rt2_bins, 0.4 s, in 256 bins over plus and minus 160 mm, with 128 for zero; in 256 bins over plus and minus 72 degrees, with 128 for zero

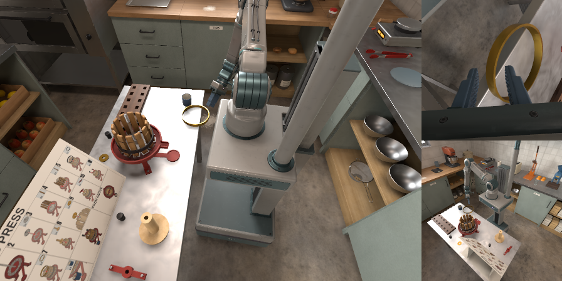R 236 -281 39, 36 57 -74, 40 63 67, 34. Base. Camera 101 567 840, 9 -60 -80, -99 -17 1

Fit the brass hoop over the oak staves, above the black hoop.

0 122 133 120 155 111 125 177 128 128 128
